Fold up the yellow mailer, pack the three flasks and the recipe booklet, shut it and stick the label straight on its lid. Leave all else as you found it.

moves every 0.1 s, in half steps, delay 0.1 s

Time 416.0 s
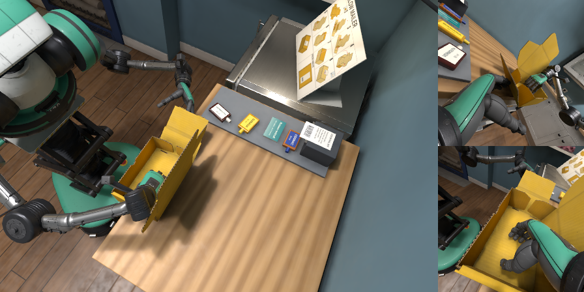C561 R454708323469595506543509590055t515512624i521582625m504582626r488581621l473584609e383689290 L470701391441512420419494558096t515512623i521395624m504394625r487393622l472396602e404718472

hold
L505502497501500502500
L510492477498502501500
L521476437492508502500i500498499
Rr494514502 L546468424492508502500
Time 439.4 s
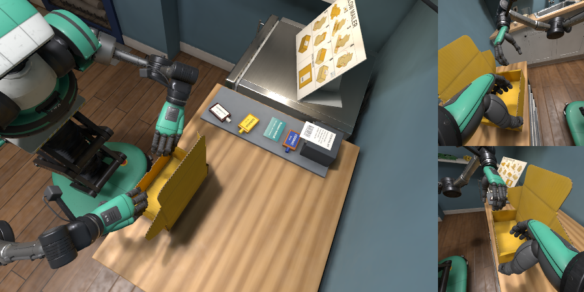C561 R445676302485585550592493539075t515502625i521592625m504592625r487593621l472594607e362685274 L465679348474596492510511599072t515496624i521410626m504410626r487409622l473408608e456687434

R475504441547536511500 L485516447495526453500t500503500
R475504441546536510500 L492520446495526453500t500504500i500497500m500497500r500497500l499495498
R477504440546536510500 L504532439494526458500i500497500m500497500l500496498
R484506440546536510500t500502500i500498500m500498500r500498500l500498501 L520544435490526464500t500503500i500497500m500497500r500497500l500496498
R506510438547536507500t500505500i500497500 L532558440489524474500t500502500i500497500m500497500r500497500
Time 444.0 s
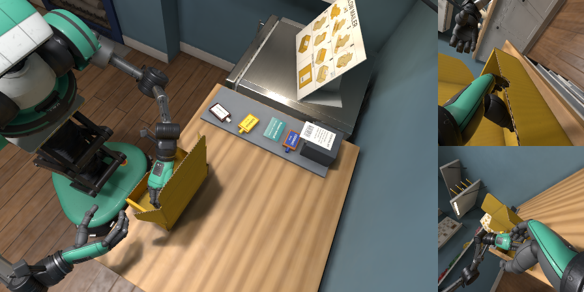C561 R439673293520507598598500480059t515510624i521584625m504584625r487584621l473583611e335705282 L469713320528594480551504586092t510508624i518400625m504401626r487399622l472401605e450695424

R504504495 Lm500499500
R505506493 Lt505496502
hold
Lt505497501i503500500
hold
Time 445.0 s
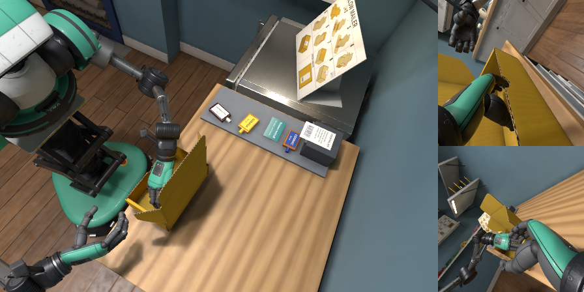C561 R439672291521515597598501478059t515510624i521584625m504584625r487584621l473583611e334702280 L469713320527594479551504586092t510508624i518400625m504401626r487399622l472401605e450696424

R506448472449516515500t500501500i500499500m500499500r500499500l499503499 Lt505489502i502504501m500502500
R515454476450516517500 Li502505501
R525460480449514520500m500500501r500498500l499504498
R539468484449512520500t500506500i500497500m500499500l499501498 Lt505492502i503504501
R553474488450512522500t500503500m500497500r500497500l499505498 Lt505493502i503503501m500499500
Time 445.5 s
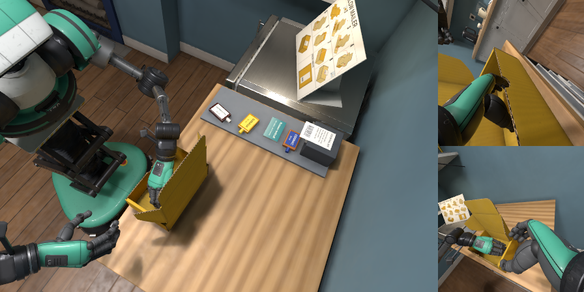C561 R440660285528556578594501465058t515510624i521583625m504583625r487584621l473583611e337681268 L470713320528594480551504586092t510508624i518400625m504402626r487399622l472401605e450695424

R562480494450512522500t500506500i500497500m500498499l500498498 Lt505495502i503502501
R566484497449512523500t501513499i500493500m500495500r500496500l500496499 Lm500498500
R567486498449510523500t500501500i500499500m500499500l500496500 Lt505496501
R568486500450510524500t500508499i500495500m500496500r500496500l500496500
R572488503450510524500t499496500i500499500r500498500 Lt505493502i502503501m500501500
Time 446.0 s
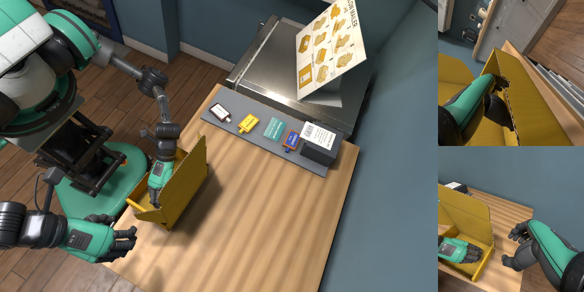C561 R455654282518592534588500453041t516521624i521576625m504579625r487579621l472581609e360666268 L469713320528594479551504586092t510508624i518400626m504401626r487399622l472401605e450696424

R573490514453508523500t500504500i500497500m500499500r500495500l500495500 Lt505492502
R570496538467504515500t501516497i500491499m500496499 Lt505493502i503502500
R562502553481502508500t500500501i500498500m500496500 Lt505494502
R538506537t500507499i500495500m500496500 Lt505495501i503502500m500499499
R515506512498500501500t499491502i500503501 Lt505496502i502501501m500499500
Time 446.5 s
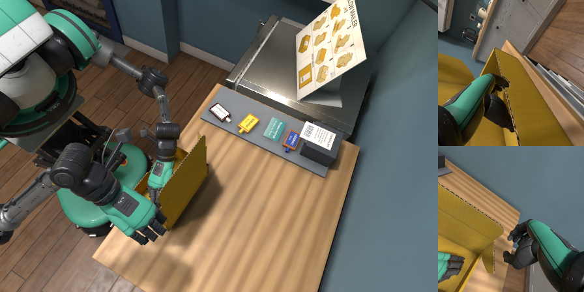C561 R471651288503600500585497448027t516530623i521570625m504574625r487573621l472576609e382653279 L470713320528594480551504586092t510508624i518400625m504402626r487399622l472401605e450695424

hold
R505506497500500500500 Lt505497501
R510506502t500501500i500497500m500497500r500497500l500496500 Lt505494501i503502500
R523506522t500505499i500497499m500500501 Lt505489502i503504501m500502500
R535506540499498498500t501512498i500494499m500498500r500494500l500494500 Lt505486503i502506501m500503500
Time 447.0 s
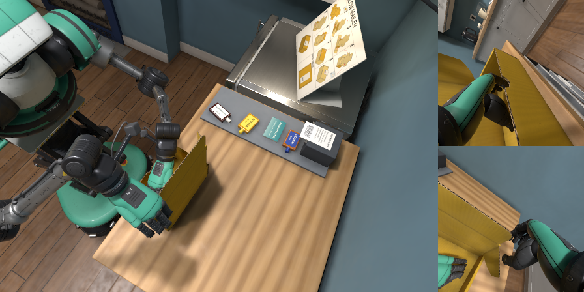C561 R473652290503600498585496448036t515522625i521572626m504573625r488573621l472576609e384653281 L469713320527594479551504586093t510508624i518400626m504400626r487399622l472401605e450696424

R534506543492498489500t500504500i500496500m500496500r500496500e513502511 Lt505488503i502505501m500502500
R524506533485500476500t500504499m500498499r500495500l500495500e492512493 Lt505491503i502504501m500499500
R512508519480502466500t501514496i500491498m500494499 Lt505494502i502503501
R505508513476500459500t500502500i500496500m500496500r500496500l500495500
R503510510472500456500t500499502i500497501r500496500
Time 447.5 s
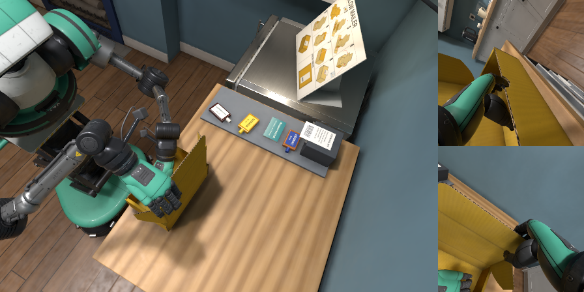C561 R479652299519597488583477449018t515533623i521564625m504568625r488566621l472567609e385655281 L470713320528594480551504586092t510507624i518400625m504402626r487399622l472401605e450695424

R502510508472500456500t499496503i500499501m500496501r500496500l500496500 Lt505493502
R498512505473500458500m500496500
R496514505473500458500t500499500i500499500m500495500r500497500l500497500
R496516502473500458500t501508498i500496499m500499500r500495500l501496500e464532483
R496520502472500456500t503522492i500489496m500497498e467532486
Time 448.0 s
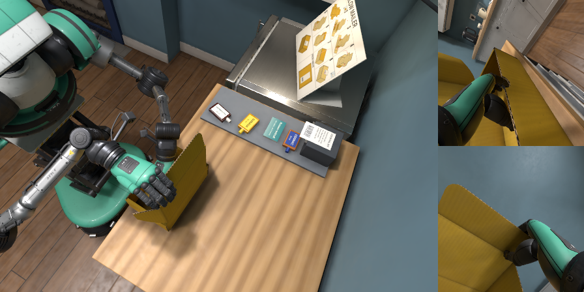C561 R479653301557575465564434461015t515531625i521561626m504561625r488560621l472562609e375665275 L469713320528594479551504586092t510508624i518400625m504401626r487399622l472401605e450695424

R498522501472500456500t504535484i499482493m500494496
R500522500470500457500t505538481i499482493m500492496l500499500
R500518500470500457500t504531484
R502516499472500456500i500486494r500499500l500499500
R504516498472502456500i499484493m500495498r501494498l500498500e496528509
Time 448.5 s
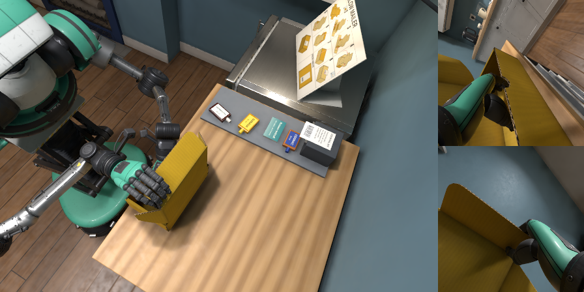C561 R477655303580536452531407481000t515541622i520554623m504556622r488557622l473558609e367675273 L469713320528594480551504586092t510508624i518400625m504401626r487399622l472401605e450696424

R504518498472502456500t505530483m501494498l500497500e503522510
R504518498470500457500t504531483
R504516495475502461500
R506510494485502476500
R508504494497502495500t505528486i503486495m500495498
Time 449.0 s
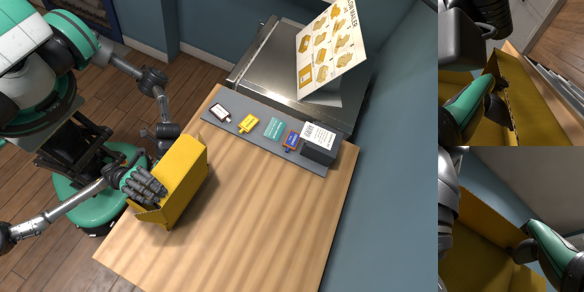C561 R476657303586492449493400504000t514541622i517553623m505555623r488555621l473555609e368681276 L470713320528594480551504586092t510508624i518400625m504401626r487399622l472401605e450695424

R510494493513502520500t505523490i503489496m500496499r500496498
R509486491525502539500t503515494i502492497m500498499r500497499e491478487
R510484493530502548500t500505499i499498499m500499500r500499500e495468487
R510484493530502548500t499501499i497500499e502468490
R510484493529500546500t499501499i498501499m500501499r500501500l500501500e508466494
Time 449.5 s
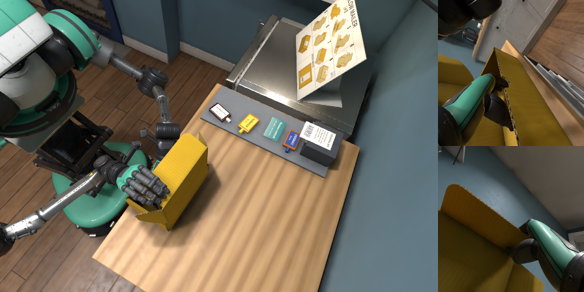C561 R477656303584517449514401491000t515540623i519554624m505555623r488555622l473555609e367678274 L470713320528594480551504586092t510508624i518400625m504401626r487399622l472401605e450695424

R508486494529500546500i499499500m500500499r500500499l500501500e514466497
R504486495527500542500t500502499i499500500m500501500r500501500e518466500
R501486493522500538500t500499499i499504500m500504500r500504500l500504500e516466501
R490484481519500531500t500490500i500510500m500509501r500509500l500509500
R477484465518498525500t500492500i502505501m500505501r500506500l500507500
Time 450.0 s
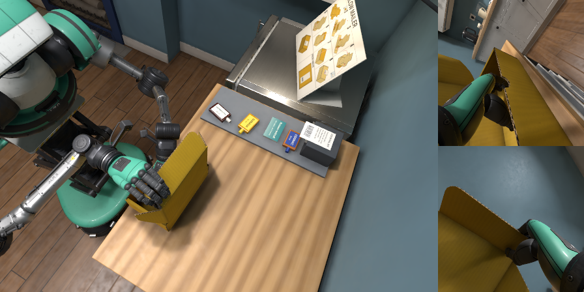C561 R477653302569559458551420469003t514538623i516555624m505557623r488557622l473557609e370669273 L470713320528594480551504586092t510508624i518400625m504401626r487399622l472401605e450695424

R458488443517494520500t501489502i502509502m500508502r500509500l500509500
R448494428521490514500t501494501i503506501l500508500
R452510430532480513500i502506501e397490468
R461524439541470512500i502503500
R467530445546466510500m500501500
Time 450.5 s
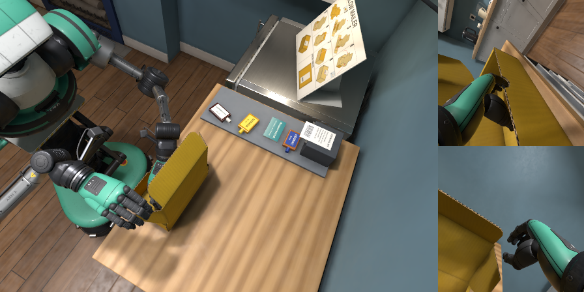C561 R465651289560577478567437461026t515526624i520567625m504567625r488568622l472570609e354665266 L470713320528594480551504586092t510508624i518400625m504401626r487399622l472401605e450695424

R470532448549466511500
R471532450547466511500
R476530454543470509500
R487518471527482504500
R500508487
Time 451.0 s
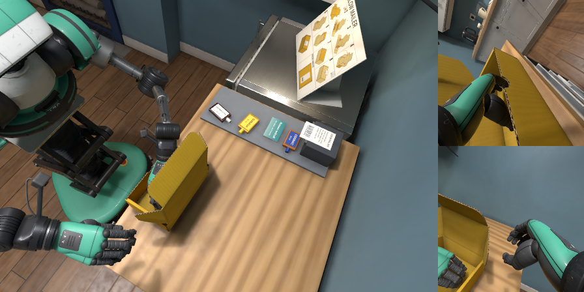C561 R455658278551581529584461463028t515525624i521568625m504568625r488569622l472571609e333663265 L470713320528594480551504586092t510508624i518400625m504401626r487399622l472401605e450695424

hold
R505506497501500502500
R505506497
L504524500t505491502i503505501m500501500r501501500
L505492502t505489502
